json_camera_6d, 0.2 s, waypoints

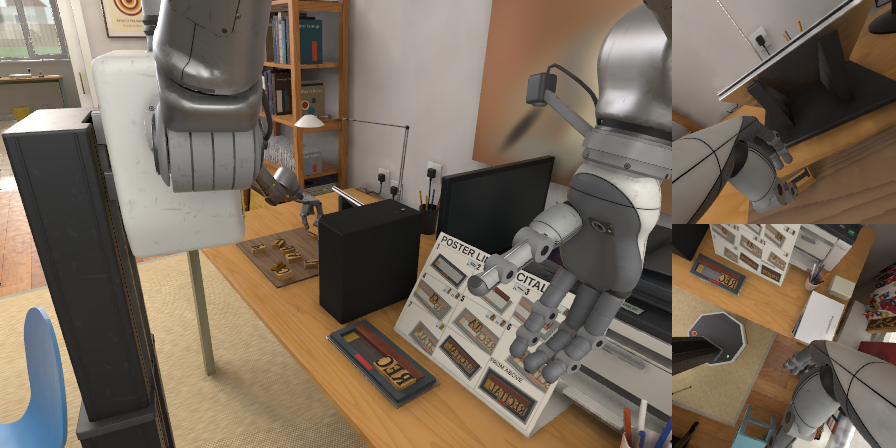R 146 81 373, -74 68 -2, 57 64 52, 104, tips 9 -10 133, 25 112 135, 7 113 135, -11 113 131. L -95 3 1698, 1 92 40, -75 26 -60, 27, tips 15 -29 134, 26 -72 135, 7 -72 135, -11 -43 72. Base. Camera 750, 0 -92 -40
{"right": {"position": [0.146, 0.081, 0.373], "rotation": [-0.361, -0.372, 0.855, 0.572, 0.636, 0.518], "gripper": 0.104, "thumb": [0.009, -0.010, 0.133], "index": [0.025, 0.112, 0.135], "middle": [0.007, 0.113, 0.135], "ring": [-0.011, 0.113, 0.131]}, "left": {"position": [-0.095, 0.003, 1.698], "rotation": [0.659, 0.294, -0.692, -0.752, 0.264, -0.604], "gripper": 0.027, "thumb": [0.015, -0.029, 0.134], "index": [0.026, -0.072, 0.135], "middle": [0.007, -0.072, 0.135], "ring": [-0.011, -0.043, 0.072]}, "base": [0.000, 0.000, 0.000]}

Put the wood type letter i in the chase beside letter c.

{"right": {"position": [0.146, 0.081, 0.372], "rotation": [-0.361, -0.374, 0.854, 0.571, 0.636, 0.520], "gripper": 0.104, "thumb": [0.009, -0.010, 0.133], "index": [0.025, 0.112, 0.135], "middle": [0.007, 0.113, 0.135], "ring": [-0.011, 0.113, 0.131]}, "left": {"position": [-0.092, 0.014, 1.707], "rotation": [0.662, 0.301, -0.686, -0.750, 0.265, -0.606], "gripper": 0.026, "thumb": [0.015, -0.029, 0.134], "index": [0.026, -0.073, 0.135], "middle": [0.007, -0.071, 0.135], "ring": [-0.011, -0.043, 0.072]}, "base": [0.000, 0.000, 0.000]}
